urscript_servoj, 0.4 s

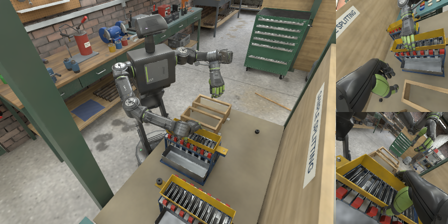R joints 81 9 -80 45 124 -88 -89, 526 7 220, -7 14 -99, -53 83 16, 95, tips 17 -3 124, 21 111 121, 5 105 126, -12 109 121, -28 99 105. L joints 70 69 -46 132 77 -85 39, 402 233 339, 0 0 -100, -94 34 0, 26, tips 15 -26 124, 21 -67 125, 4 -67 125, -13 -68 121, -27 -70 109. Torso joints 455. Base. Camera 1117 -388 1024, -68 30 -67, 44 90 -5
servoj([1.4184, 0.1650, -1.3936, 0.7839, 2.1642, -1.5275, -1.5547]) # right
rq_move(1) # right
set_thumb([0.017, -0.003, 0.124]) # right
set_index([0.021, 0.111, 0.121]) # right
set_middle([0.005, 0.105, 0.126]) # right
set_ring([-0.012, 0.109, 0.121]) # right
set_little([-0.028, 0.099, 0.105]) # right
servoj([1.2177, 1.2004, -0.8035, 2.2996, 1.3518, -1.4817, 0.6812]) # left
rq_move(186) # left
set_thumb([0.015, -0.026, 0.124]) # left
set_index([0.021, -0.067, 0.125]) # left
set_middle([0.004, -0.067, 0.125]) # left
set_ring([-0.013, -0.068, 0.121]) # left
set_little([-0.027, -0.070, 0.109]) # left
set_torso([0.455])
set_base([0.000, 0.000, 0.0000])

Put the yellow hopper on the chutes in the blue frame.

servoj([1.4118, 0.1251, -1.3989, 0.7102, 2.1607, -1.5611, -1.5796]) # right
rq_move(41) # right
set_thumb([0.011, 0.029, 0.123]) # right
set_index([0.021, 0.082, 0.126]) # right
set_middle([0.006, 0.079, 0.125]) # right
set_ring([-0.012, 0.094, 0.125]) # right
set_little([-0.028, 0.100, 0.104]) # right
rq_move(184) # left
set_index([0.021, -0.068, 0.125]) # left
set_middle([0.004, -0.068, 0.125]) # left
set_ring([-0.012, -0.067, 0.122]) # left
set_base([0.000, 0.000, -0.0003])
